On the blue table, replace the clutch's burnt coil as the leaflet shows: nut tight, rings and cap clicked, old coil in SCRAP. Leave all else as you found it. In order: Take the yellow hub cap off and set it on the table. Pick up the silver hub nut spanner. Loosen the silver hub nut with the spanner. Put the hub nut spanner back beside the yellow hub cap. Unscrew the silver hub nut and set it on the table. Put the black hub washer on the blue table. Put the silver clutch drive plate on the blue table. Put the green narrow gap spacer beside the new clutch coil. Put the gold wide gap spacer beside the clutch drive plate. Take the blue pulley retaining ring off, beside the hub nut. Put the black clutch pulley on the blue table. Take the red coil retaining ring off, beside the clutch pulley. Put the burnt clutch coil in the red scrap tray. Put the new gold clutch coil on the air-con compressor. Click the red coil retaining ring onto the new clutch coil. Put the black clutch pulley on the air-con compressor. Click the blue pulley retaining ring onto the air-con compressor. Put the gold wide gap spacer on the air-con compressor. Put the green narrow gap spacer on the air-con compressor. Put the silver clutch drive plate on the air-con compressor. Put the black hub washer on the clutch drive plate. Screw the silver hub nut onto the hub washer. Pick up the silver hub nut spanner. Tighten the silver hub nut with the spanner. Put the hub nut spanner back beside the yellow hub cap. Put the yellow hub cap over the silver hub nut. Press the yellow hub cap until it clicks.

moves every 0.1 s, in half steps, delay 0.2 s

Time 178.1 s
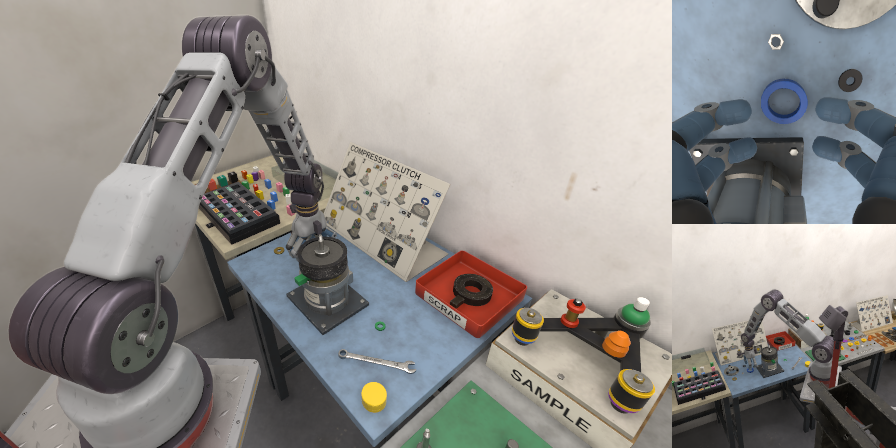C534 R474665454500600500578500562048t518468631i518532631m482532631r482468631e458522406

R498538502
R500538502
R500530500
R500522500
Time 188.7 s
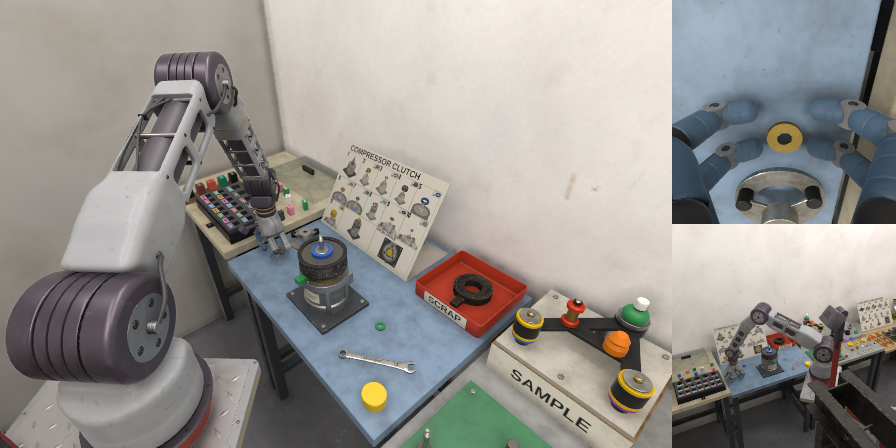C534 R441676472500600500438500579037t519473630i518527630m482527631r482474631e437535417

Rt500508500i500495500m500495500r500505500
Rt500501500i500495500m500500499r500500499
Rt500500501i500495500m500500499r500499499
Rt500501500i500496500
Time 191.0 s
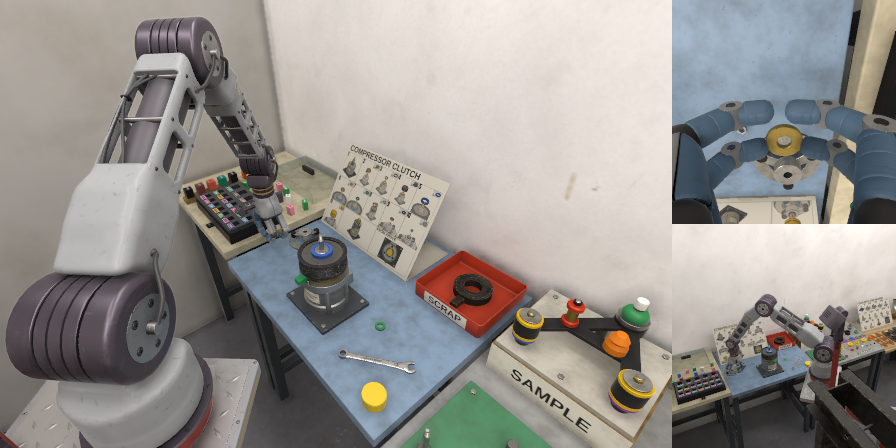C534 R444656469500600501438500579007t519486628i518509627m482521631r482478630e438519408

R548418440
R548418440
R551424437
R554430431
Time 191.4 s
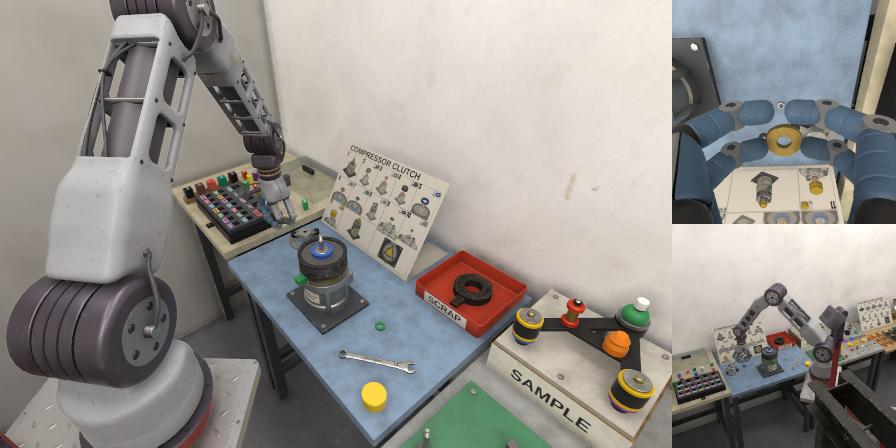C534 R453637458500600501438499579007t519486628i518509627m482521631r482478630e442503395

R556444423
R559460416
R560480410
R558496410
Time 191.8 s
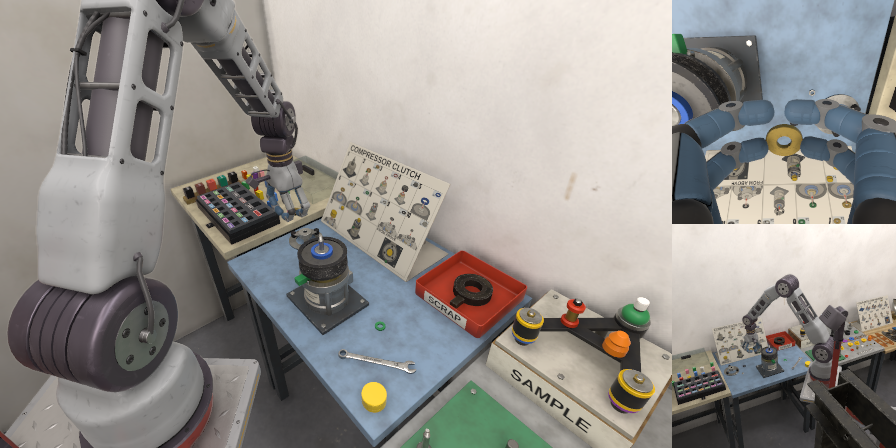C534 R465623444500600501438499579007t519486628i518509627m482521631r482478630e446492379

R551506418
R542508433
R530506451
R521504467
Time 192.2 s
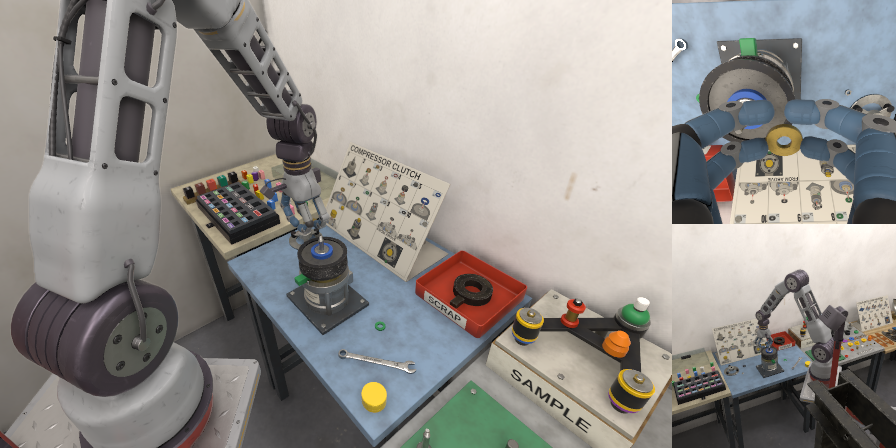C534 R477621425500600501438499579007t519486628i518509627m482521631r482478630e451486368

R511502484
hold
hold
hold
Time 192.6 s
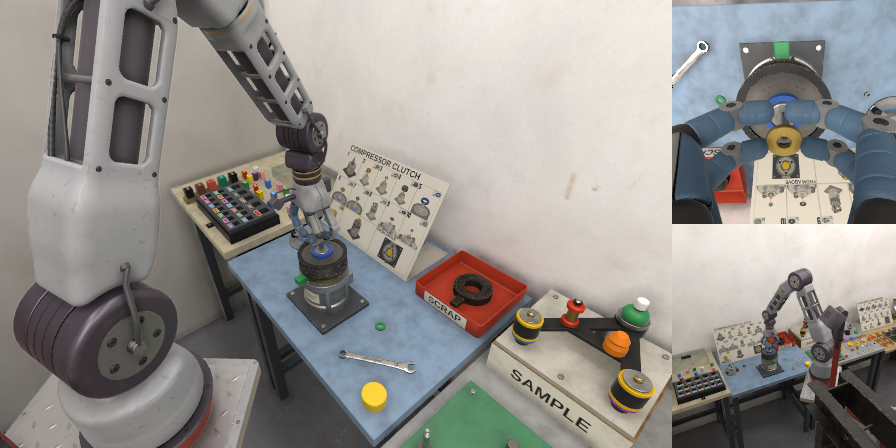C534 R482622418500600500438500579007t519486628i518509627m482521631r482478630e453485364

R500504502
R501510504
R501520504
R502526502
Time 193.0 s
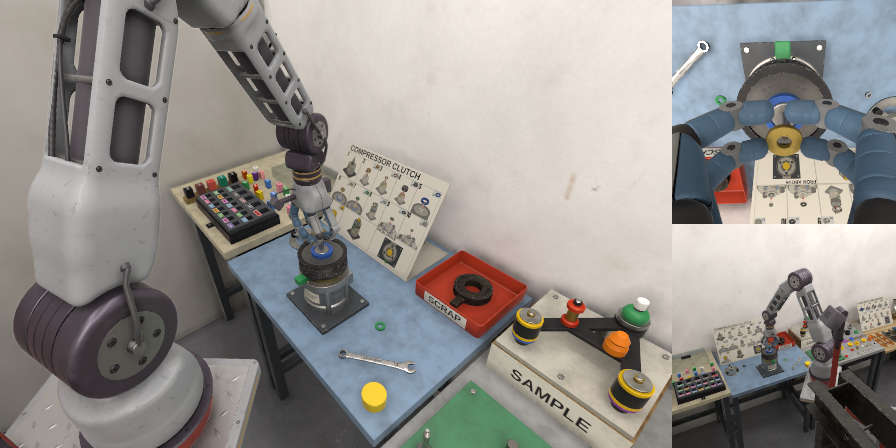C534 R482622418500600500438500579007t519486628i518509627m482521631r482478630e453485365

R500530500
R500530500
R500528500
R498532500
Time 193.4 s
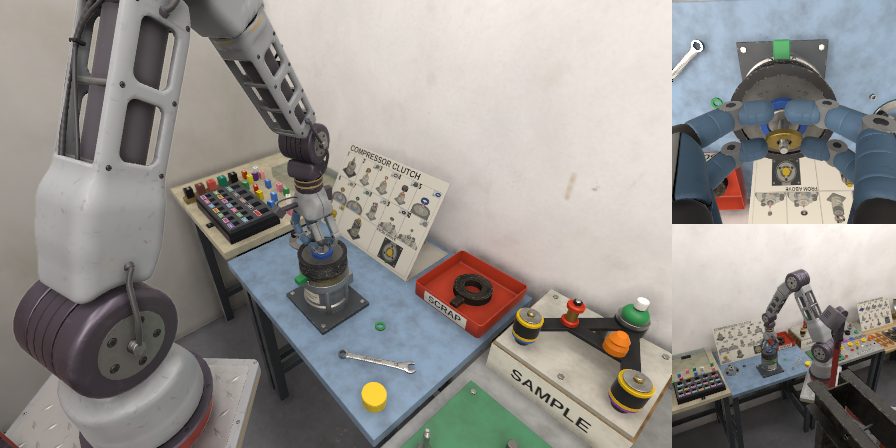C534 R482628418500600500438500579007t519486628i518509627m482521630r482478630e455487368

R498532498m500492498
R498524500m500495499r500507499
Rt500503500i500497499m500496500r500509499
Rm500496500
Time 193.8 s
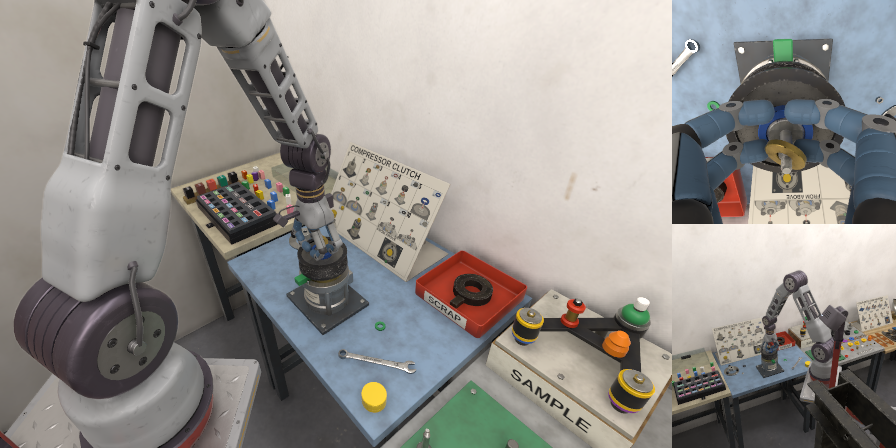C534 R482633418500600500438500579006t519486628i518509627m482514627r482481628e457490371

Rt500498502i500508503m500503503r500499503
Ri500509504
Rm500504503r500497503
hold
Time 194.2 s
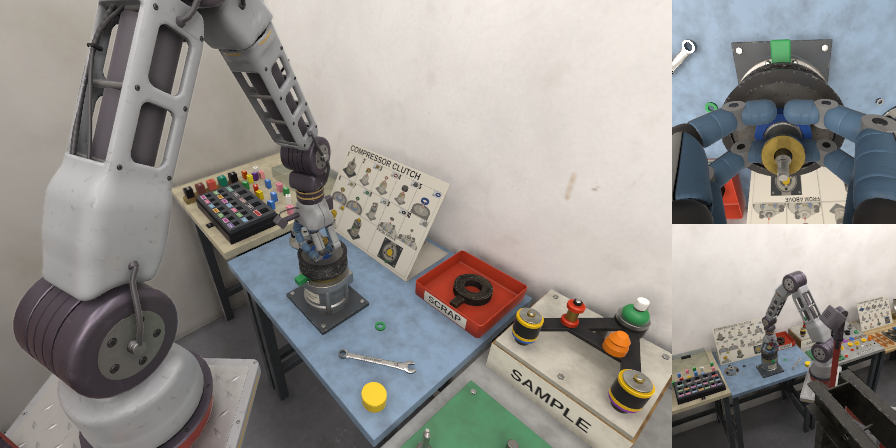C534 R482633418500600500438500579008t519486629i518510628m482513629r482486629e457490373

hold
Rr500499500
Rm500500499
Rt500498500i500502500m500501499r500498500
Rt500495501i500505500m500505500r500494500
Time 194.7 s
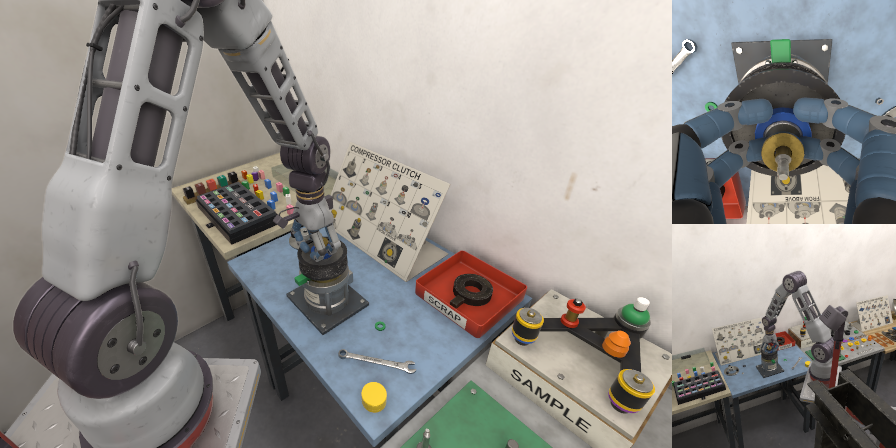C534 R482633418500600500438500579015t519484630i518515631m482516631r482484631e457490372

R500498500t500492500i500509500m500508500r500489500
Rt500491500i500510500m500509500r500486500
Rt500494501i500507500r500491500
Rt500497500m500504500r500498500
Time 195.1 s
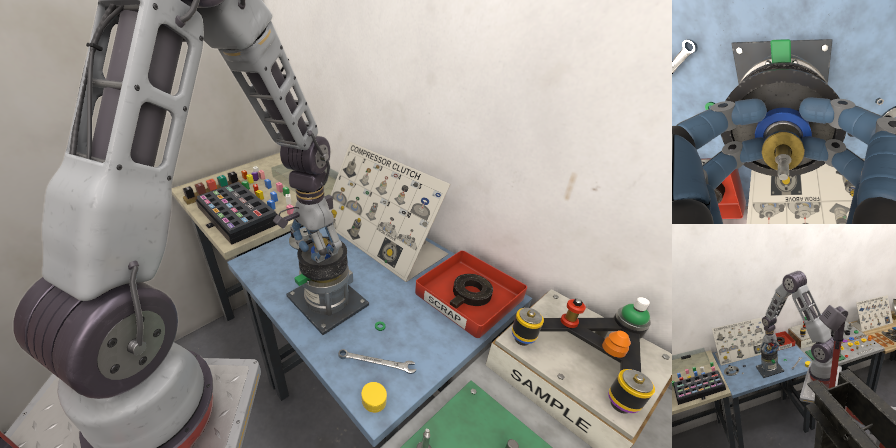C534 R482633418500600500438500579027t519478631i518522631m482522631r482477631e457490372

R500498500r500502500
R500492500
R500480498t500504500i500498500m500498500
R498464498i500496500m500496500r500504500
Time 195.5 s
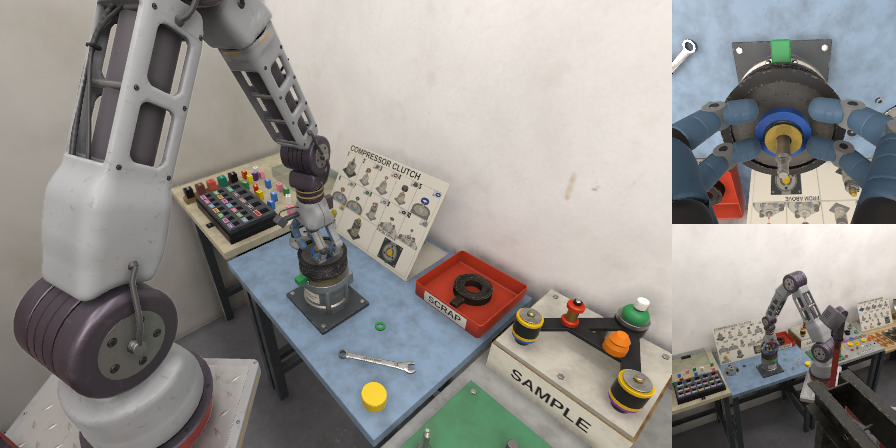C534 R482633418500600500438500579037t519473630i518527631m482527631r482472631e457490372

R500450500t500502499i500497499m500498499r500503499
R504446499t500502499i500494498m500495498r500506498
R512450492t500501500i500499500m500499500r500502500
R529464477t500499500i500498500m500498500r500502500
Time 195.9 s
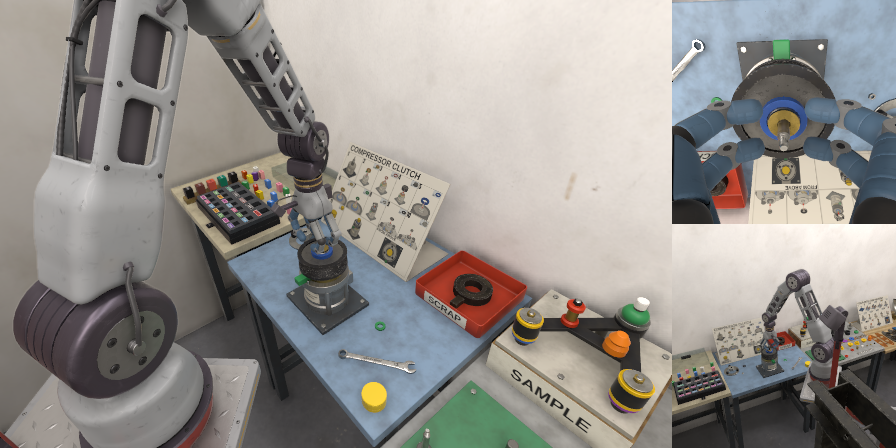C534 R482624418500600500438500579031t519477630i518524630m482524630r482475630e455487368

R550478465t500502499i500495499m500495499r500505499
R570492453t500499500i500499500m500500501r500501500
R580504444t500500501i500502501r500499501
R585520441
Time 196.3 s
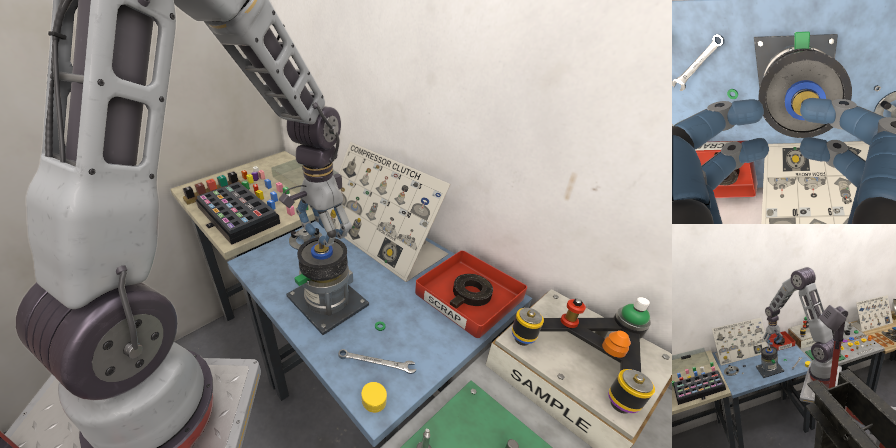C534 R490618413500600500438500579025t519478629i518519629m482520629r482480629e454484360

R578536444r500498501
R566560454m500501500
R550580465
R533598478
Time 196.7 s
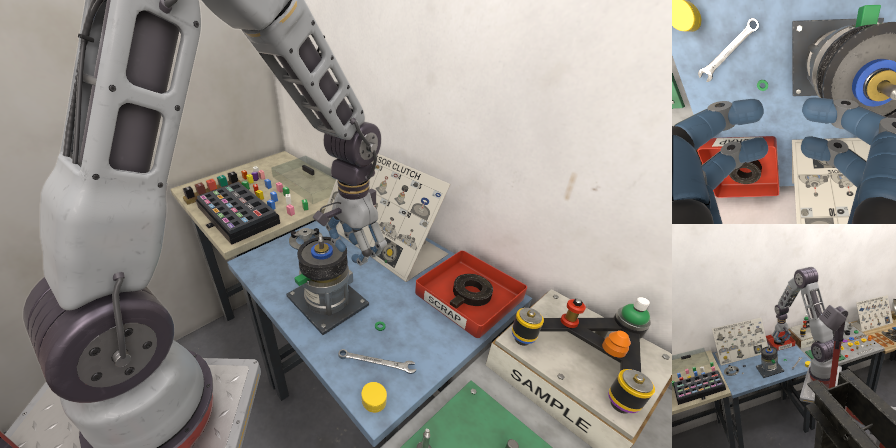C534 R507623401500600500438499579028t519477631i518522631m482522631r482478631e464485357

R520604483
R512608488
R510604490
R507592493
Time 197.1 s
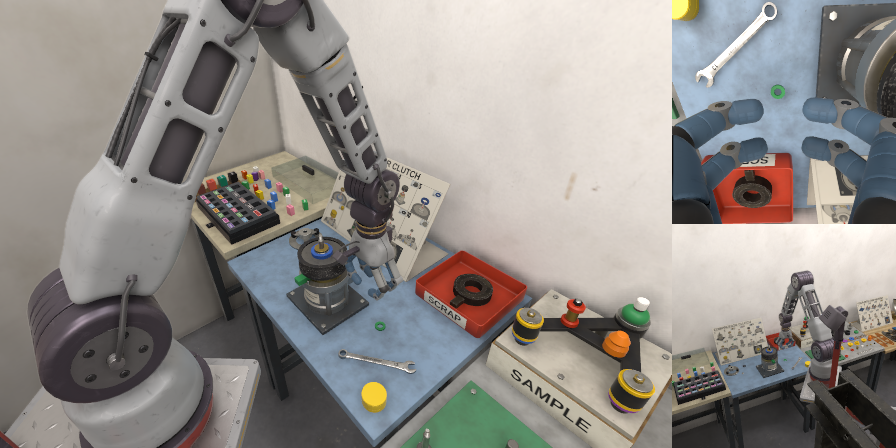C534 R513644396499600500438500579029t519477631i518522631m482523631r482477631e478495364

R505574495
R504554499
R502536500
R500516500
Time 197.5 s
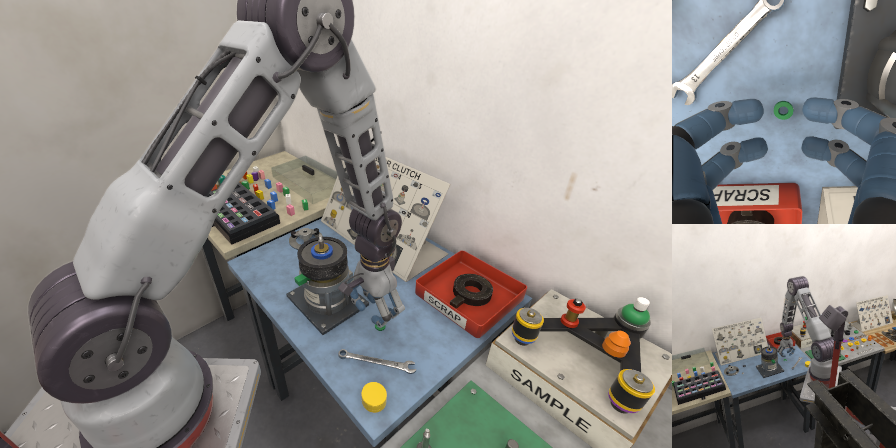C534 R514662395500600500438500579029t519477631i518522631m482523631r482477631e489508372

R500504500
hold
hold
R500508500
R500520500
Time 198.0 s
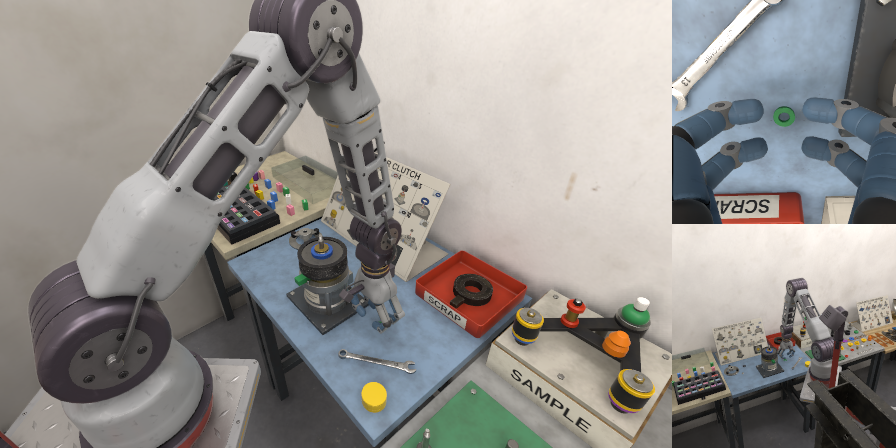C534 R514665395500600500438500579029t519477631i518522631m482523631r482477631e492512374

R500534500
R500540500
R500538500
R500530498
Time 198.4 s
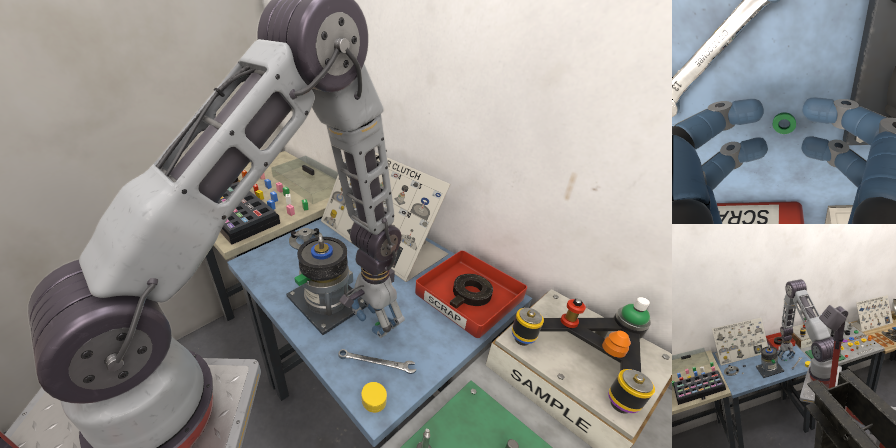C534 R514670395500600500438500579029t519477631i518522631m482523631r482477631e494515376

R502522500
R502516500t500502500i500498500m500498500r500502500
R500510500t500506500i500495500m500495500r500505500
Rt500509500i500491500m500492500r500509500
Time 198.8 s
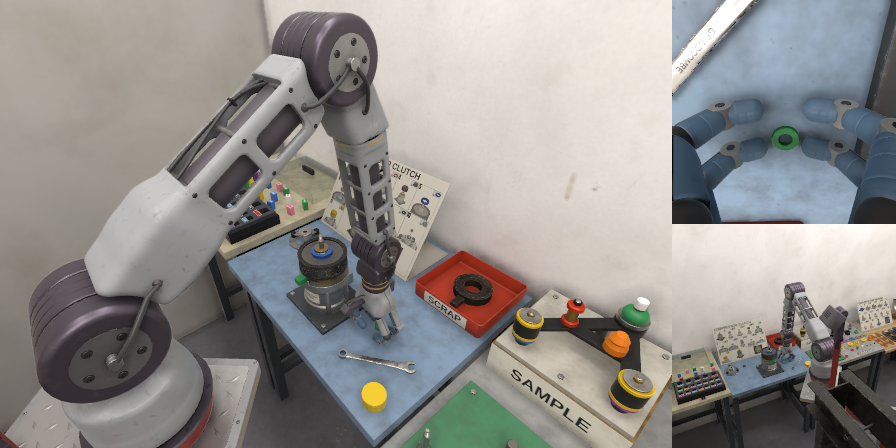C534 R515676395500600500438500579028t519477631i518522631m482523631r482478631e497521378

R500502500t500504500i500495500m500495500r500505500
Rt500502500i500495500m500500499r500500499
Rt500501500i500496500m500500499r500500499
Rt500502500i500497500
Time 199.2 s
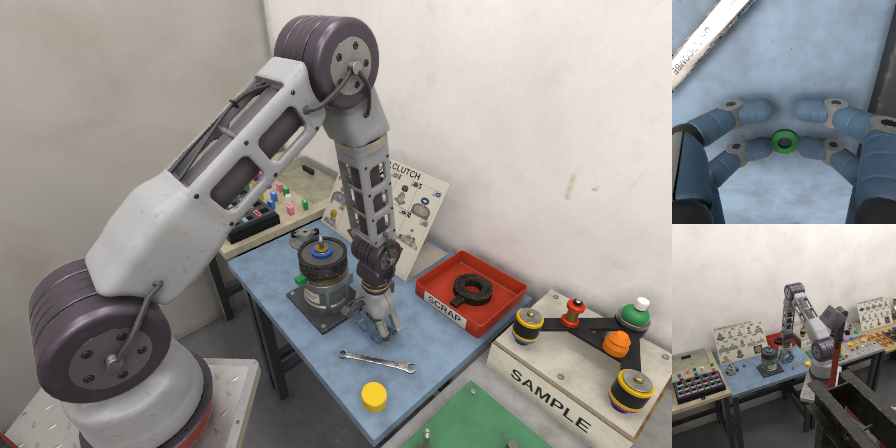C534 R515677395500600500438500579014t519485631i518515631m482519631r482482631e497522379

Rt500501500i500499500
Rt500500499i500497498m500496499r500504499
Rt500501498i500496497m500494498r500506498
hold
R500500500m500495498
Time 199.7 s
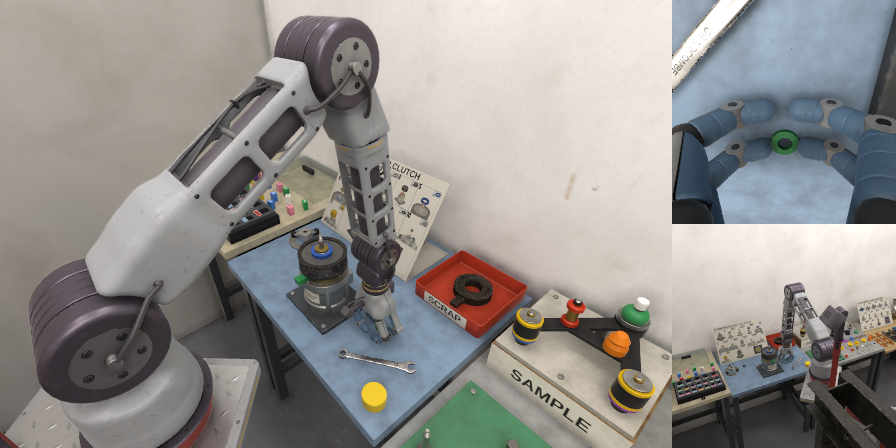C534 R515677395500600500438500579009t519486630i518512630m482519630r482482630e497522379

Ri500499500
hold
Ri500499500m500494498
Rt500501500i500498499m500493497r500507497
R500494500i500498499m500492497
R500484500t500502499i500497498m500492496r500508496
R500466500i500498499
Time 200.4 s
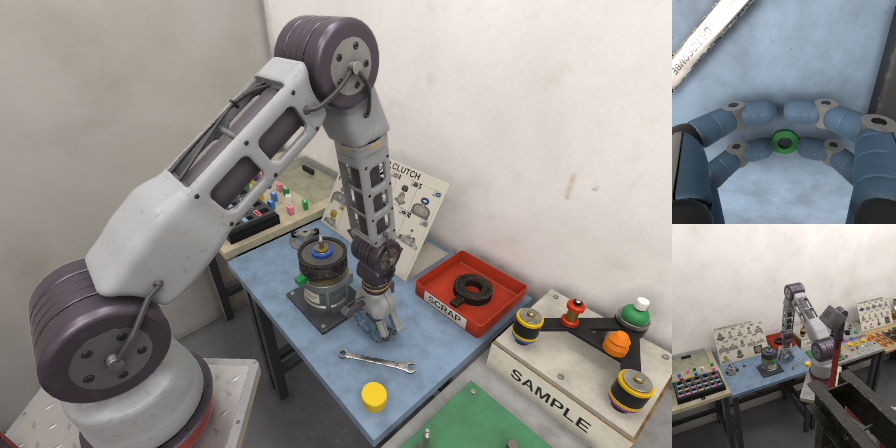C534 R515677395500600500438500579004t519487629i518508628m482518630r482482630e497522379

R498450500
R498430502
R495412503
R493400507
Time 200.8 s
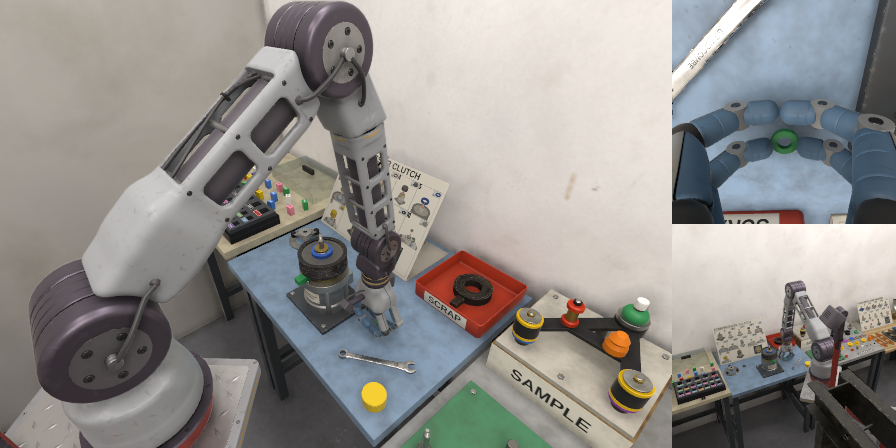C534 R515671395500600500438500579000t519489628i518505627m482518630r482482630e494516376

R490394508
R486392511
R481392515
R476396520
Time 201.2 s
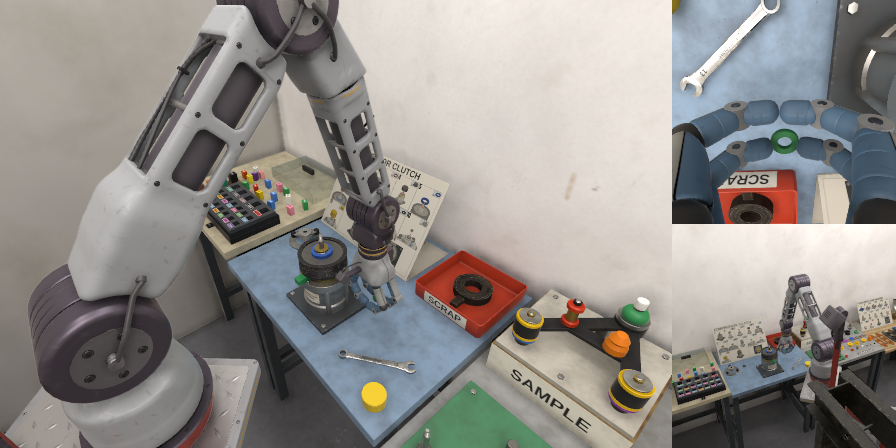C534 R513650396500600500438500579000t519489628i518505626m482518630r482482630e483501368

R469402524
R455420534
R441442541
R425468551
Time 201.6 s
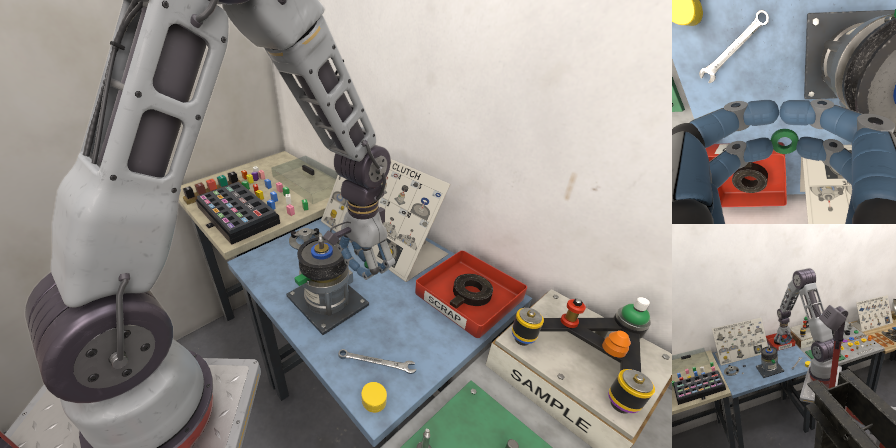C534 R508628400500600500438500579000t519489628i518505626m482518630r482482630e468488360

R416488555
R421502552
R434508544
R453508532
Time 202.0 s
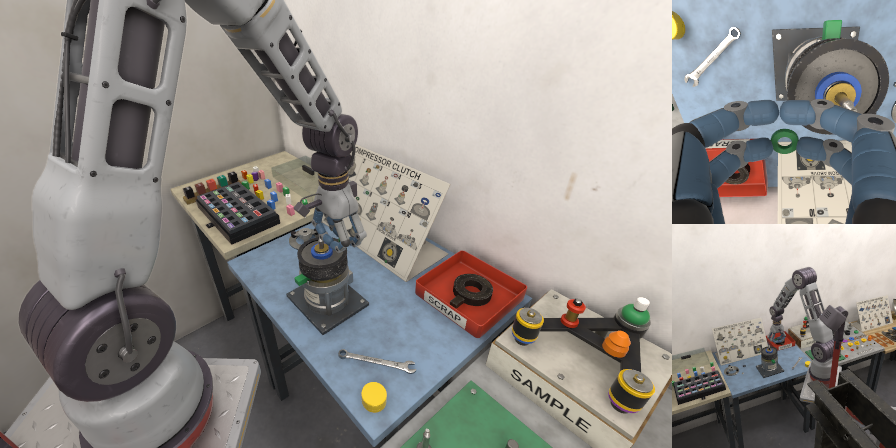C534 R493620410501600500438500579000t519489628i518505626m482518630r482482630e457484360

R467506522
R484502511
hold
R500500500
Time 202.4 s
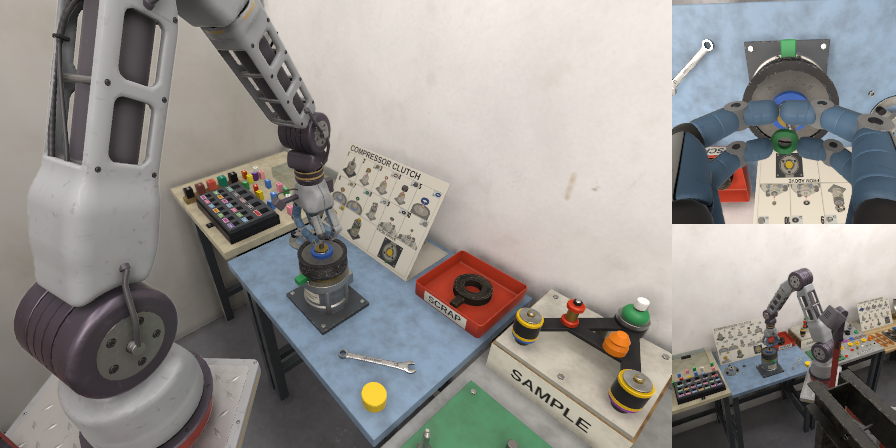C534 R482621417501600500438500579000t519489628i518505626m482518630r482482630e453485364

hold
hold
R500506500
R500514502
R500522502
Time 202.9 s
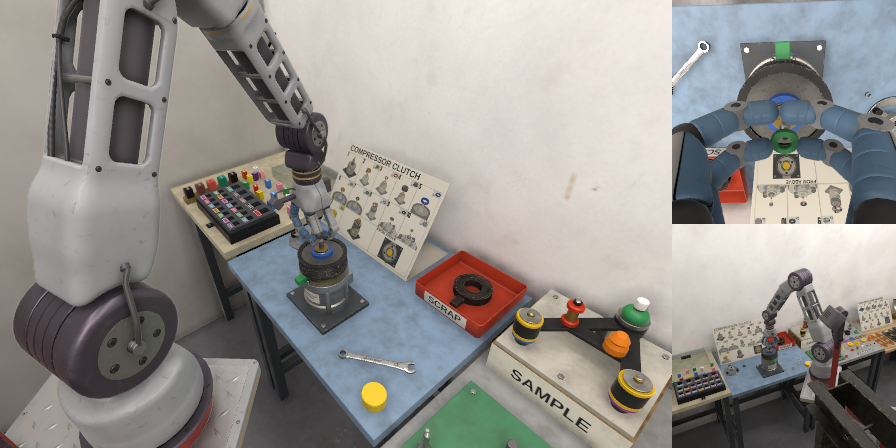C534 R482621418500600500438500579000t519489628i518505626m482518630r482482630e453485364

R500528500
R502532500
R502534500
R500528500
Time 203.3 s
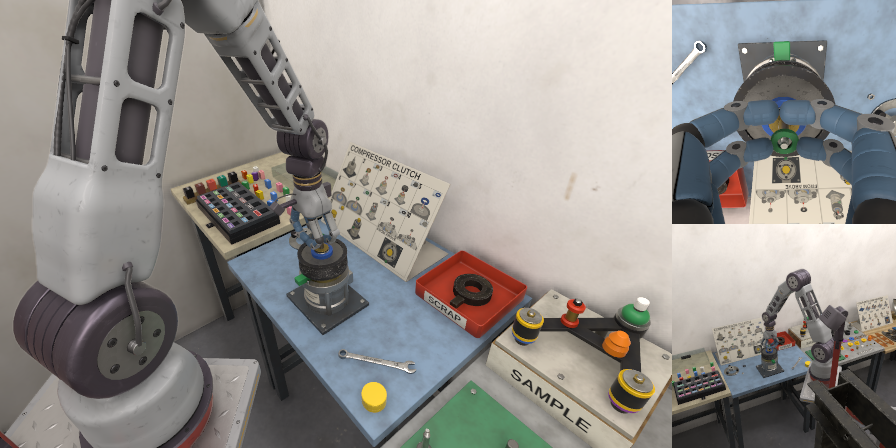C534 R482626418500600500438500579000t519489628i518505626m482518630r482482630e454487367

R500520500
hold
R500502500
hold
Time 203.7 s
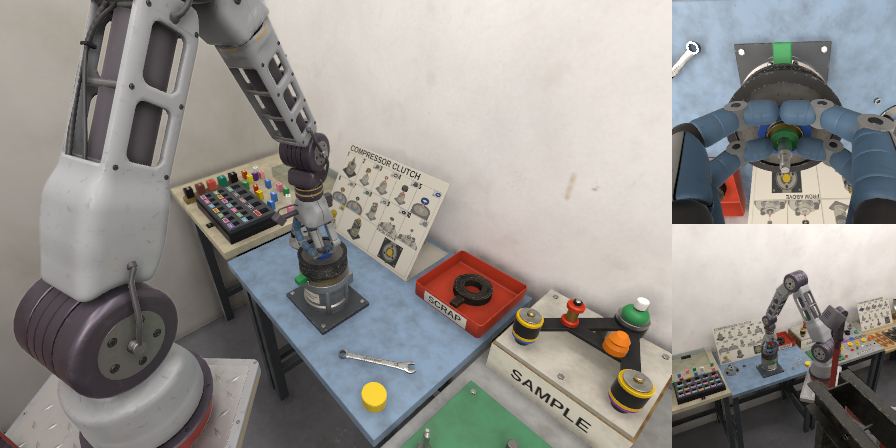C534 R482632418500600500438500579000t519489628i518505626m482518630r482482630e457489371

hold
Rt500499501i500501501m500493497r500507497
R500500500t500495501i500507502m500497498r500503498
Rt500490502i500514503m500502500r500497500
Rt500490502i500516503m500504500r500495500
Rm500505501r500494501
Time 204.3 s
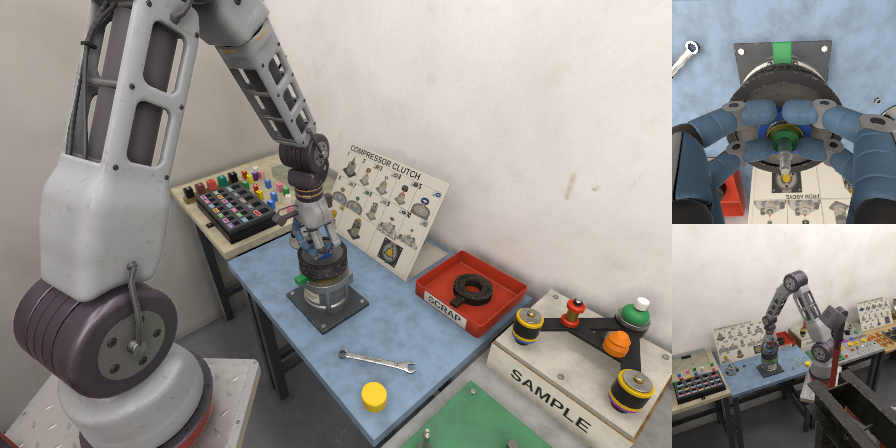C534 R482632418500600500438500579006t519486629i518509628m482518630r482482630e456489371

R500498500t500500501i500503501m500500501r500500501
R500492500t500499500i500503500m500502500r500499500
R500482500t500496500i500505500m500504500r500496500
R500464500
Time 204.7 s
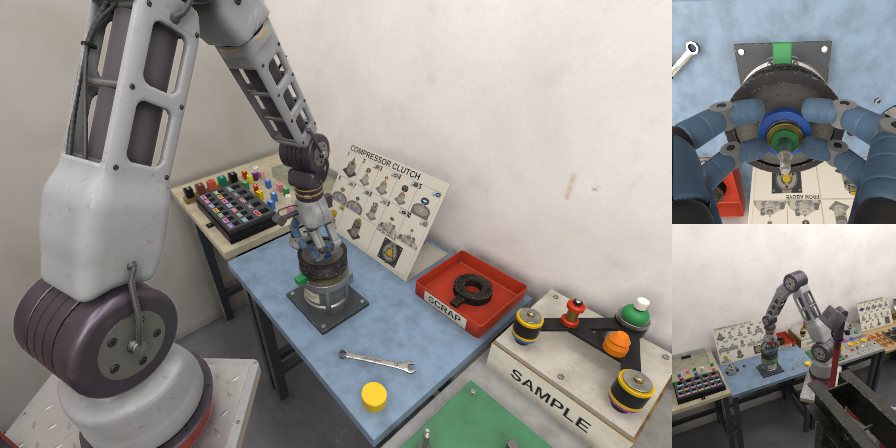C534 R482631418500600500438500579026t519479631i518521630m482521631r482478631e457489371

R500452502r500497500
R498448508
R496456520
R492468541
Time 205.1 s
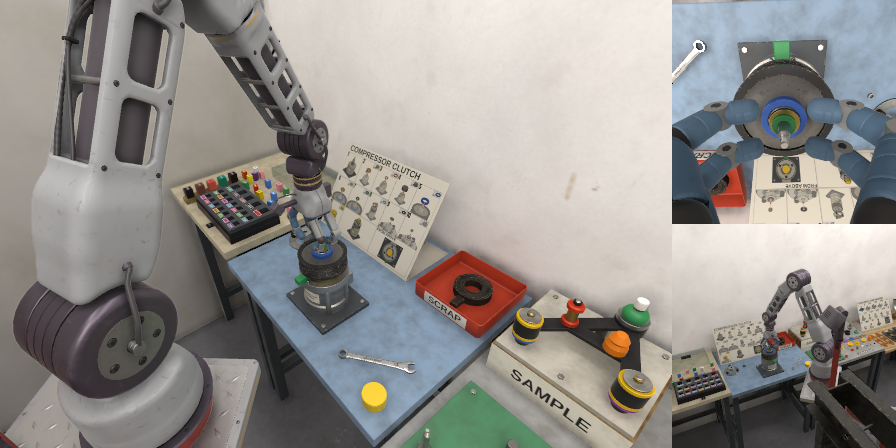C534 R482623418500600500438500579035t519475631i518526630m482526631r482474631e454486367

R489484565
R487496589
R484504603
R481516606
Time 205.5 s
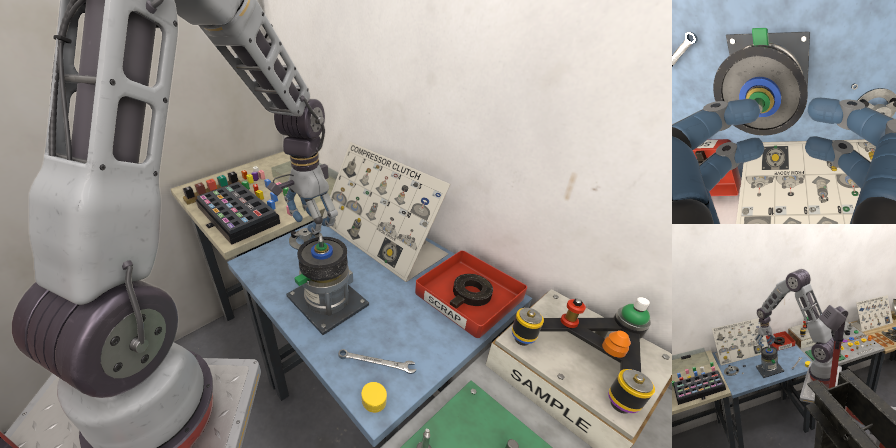C534 R480618428500600500438500579035t519474631i518526630m482526631r482474630e451486367

R480528604
R479544600
R480558592
R480570582
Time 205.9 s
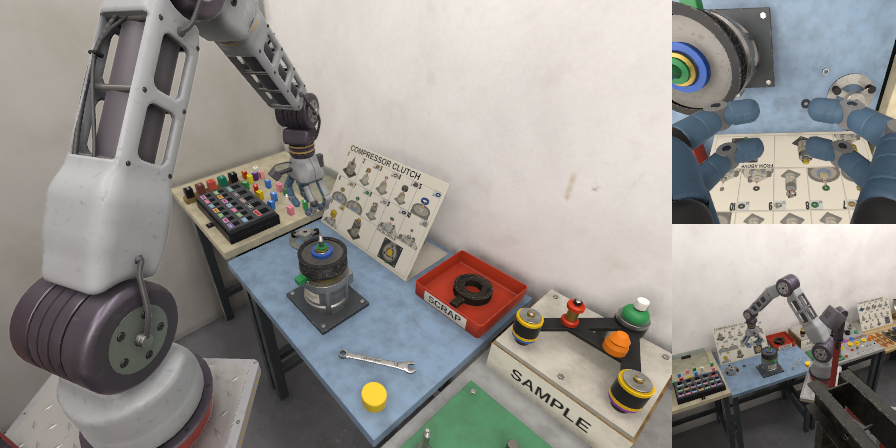C534 R476622450500600500438501579035t519474631i518526630m482526631r482474630e452494381

R481578576
R480584571
R480586570
R481584568
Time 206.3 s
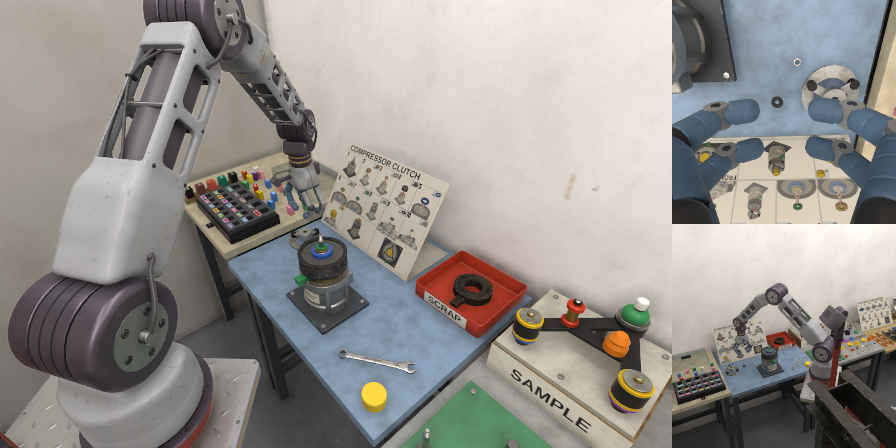C534 R471637467500600499438501579035t519474631i518526630m482526631r482474630e452509397

R481580568
R484572560
R486560550
R491542535
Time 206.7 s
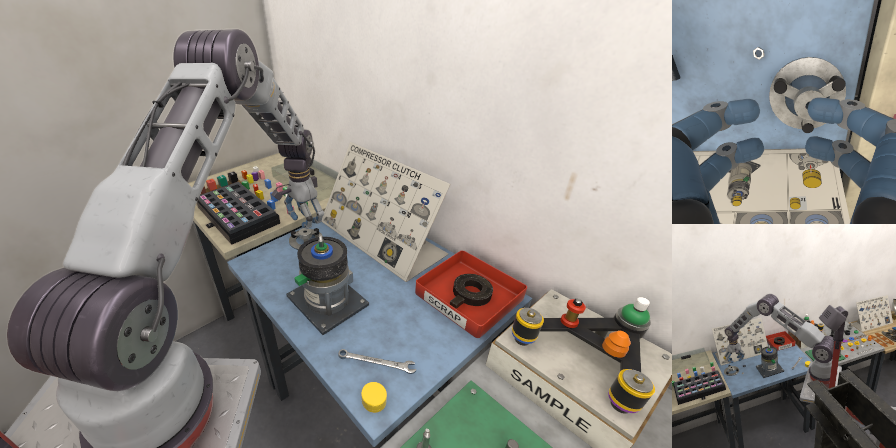C534 R467655481500600500438501579035t519474631i518526630m482526631r482474630e451526411

R493528523
R496514511
hold
hold
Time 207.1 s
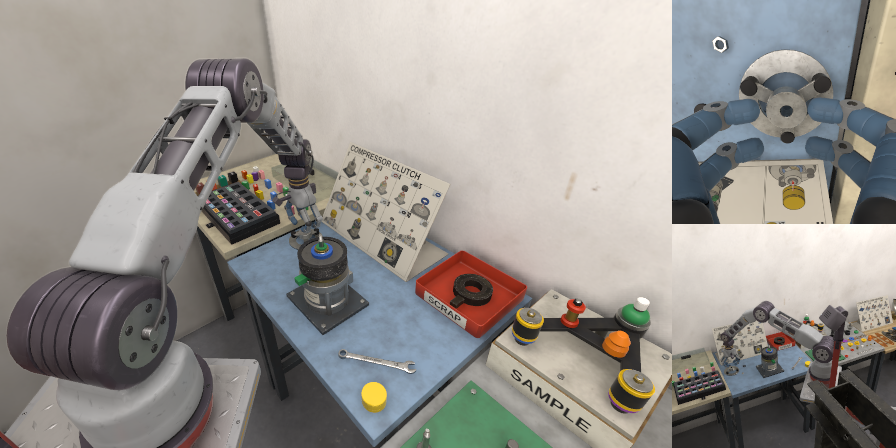C534 R465663488500600500438500579035t519474631i518526630m482526631r482474630e450538417

hold
R500510500
R500520500
R502526500
R502526500
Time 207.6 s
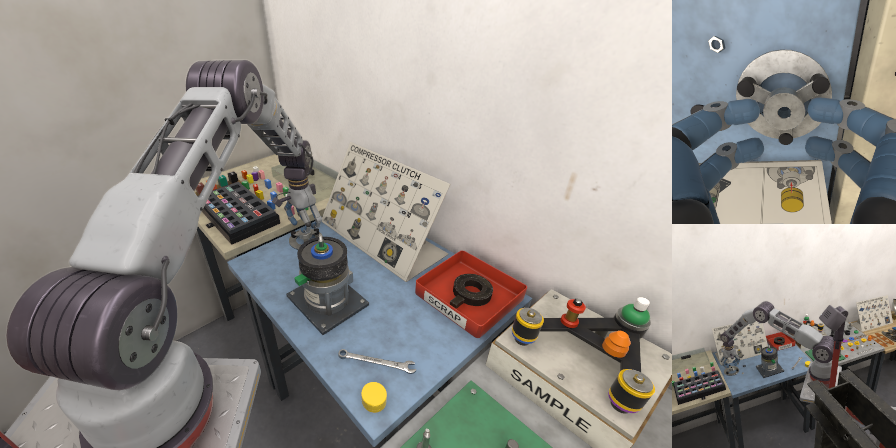C534 R465664488500600500438500579035t519474631i518526630m482526631r482474630e450539417

R500524500
R498518500t500504500i500499500m500498500r500502500
R500508500t500507500i500495500m500495500r500505500
R500504500
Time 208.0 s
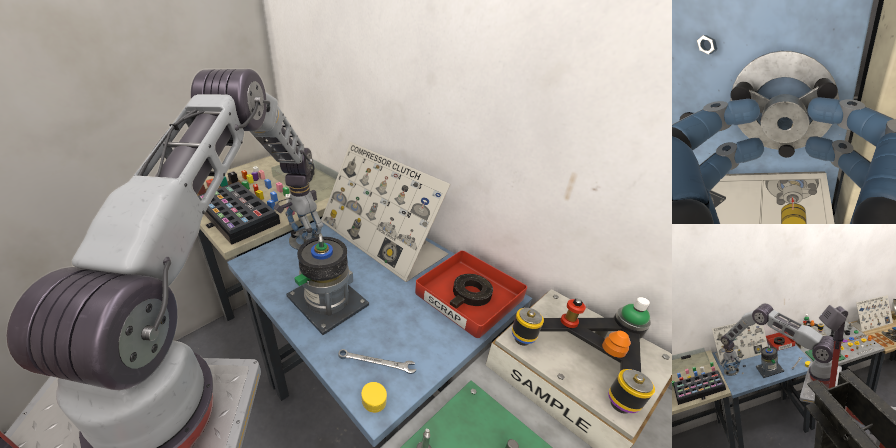C534 R465669488500600500438500579035t519474631i518526630m482526631r482474630e451543418

R500502500t500503500i500495500m500495500r500505500
Rt500496500i500495500m500495500r500505500
Ri500500501m500500499r500505500
Rt500499500i500499500m500499500r500501500
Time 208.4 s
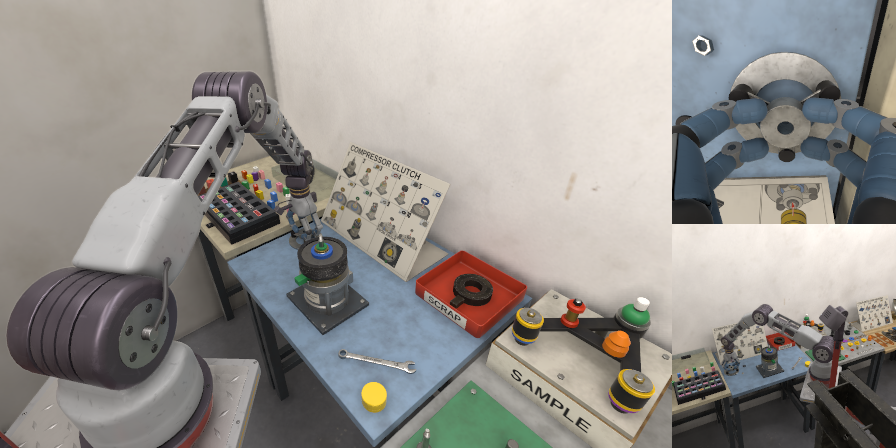C534 R465670488500600500438500579025t519480631i518522630m482521631r482479630e451544419

Rt500506497i500492496m500492496r500508496
Rt500511495i500484492m500484492r500515492
Rt500513493i500479488m500479488r500521487
Rt500511495i500481490m500481490r500519490
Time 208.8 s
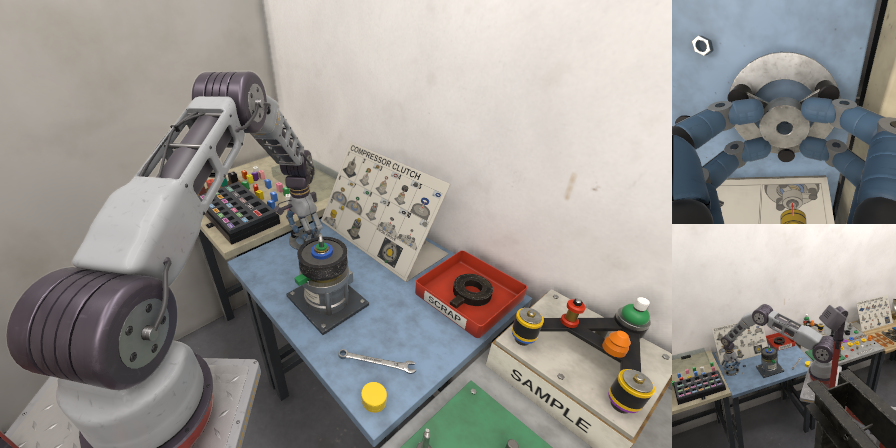C534 R465670488500600500438500579026t519479630i518521631m482520631r482480631e451544419

Rt500508496i500485492m500485492r500515492
hold
R500500500
R500492500
R500480500
R500460500t500509496i500484492m500484492r500517491
R500440500t499510495i500482491m500482491r500519490
R503416493t499512494i500480489m500480489r500520488
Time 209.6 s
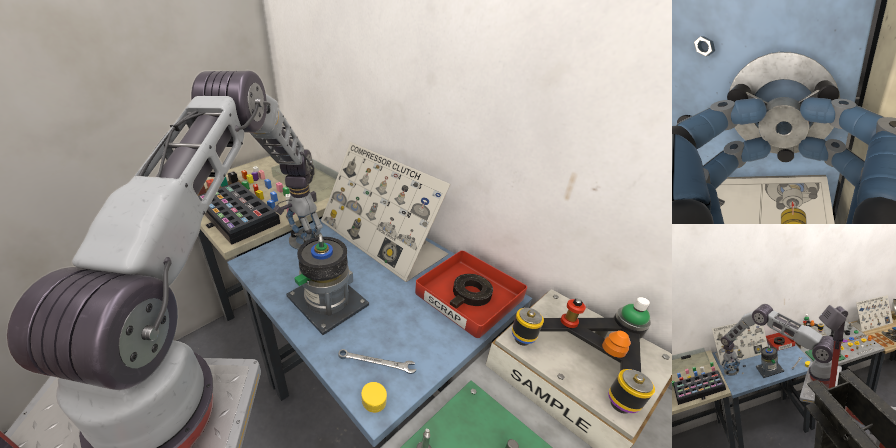C534 R465669488500600500438500579025t519479630i518521631m482520630r482480631e451543418

R505400483t500512493i500480488r500521487
R511396463t500513492m500479488
R515402446
R519408432
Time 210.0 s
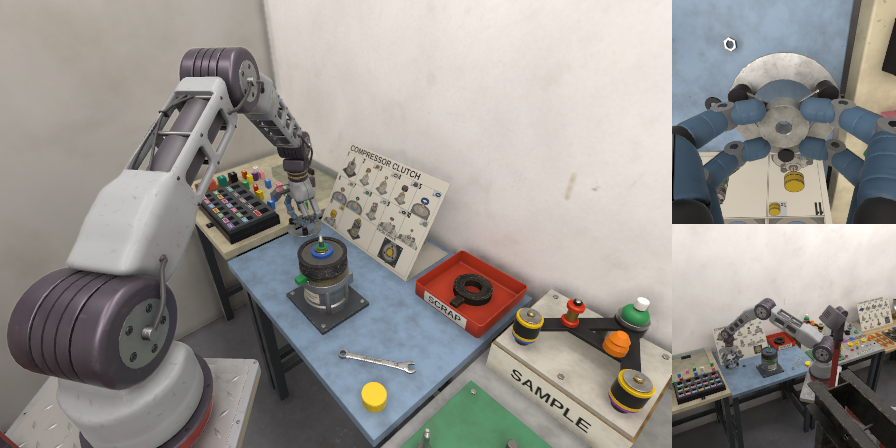C534 R466654487501600501438500579025t518479631i518520631m482520631r482480631e450531413

R520412427
R521414425
R523414423
R524420419498498502500
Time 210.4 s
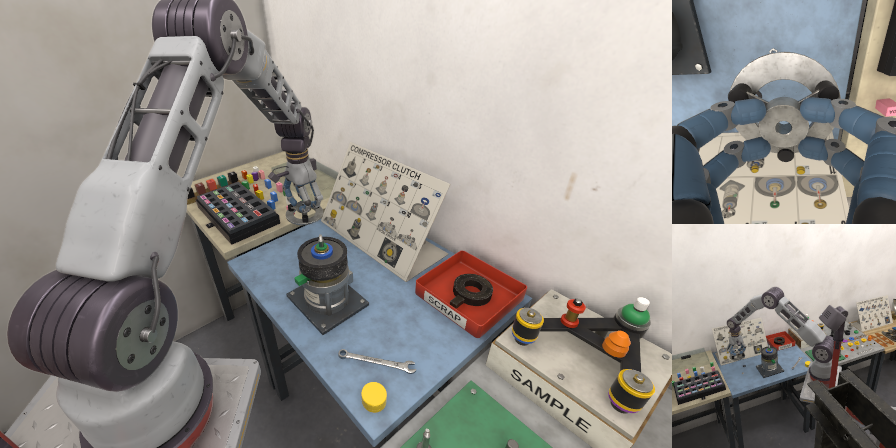C534 R469634474500600501438500579025t518479631i518520631m482520631r482480631e450512401

R525426415
R526438407
R528452399
R531470394
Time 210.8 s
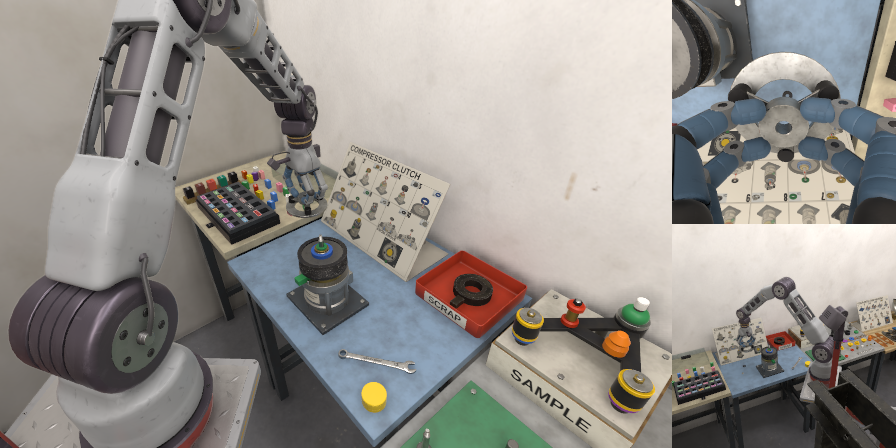C534 R474618457500600500438500578025t518479631i518520631m482520631r482480631e451497385

R531482394
R530494400
R525502413
R519518436
